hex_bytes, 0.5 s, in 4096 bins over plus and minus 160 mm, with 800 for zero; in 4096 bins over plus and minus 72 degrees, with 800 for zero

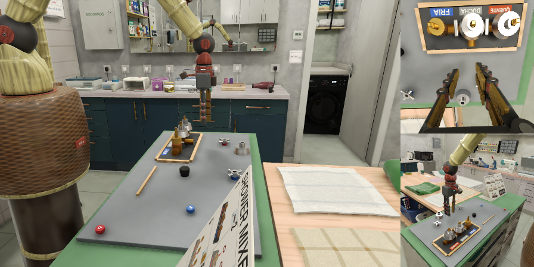R 12 282 993, 0 100 0, 13 0 99, 37. Base. Camera 1307, -1 33 94, 100 2 0

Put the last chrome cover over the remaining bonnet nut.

293726958800800800B82800800800
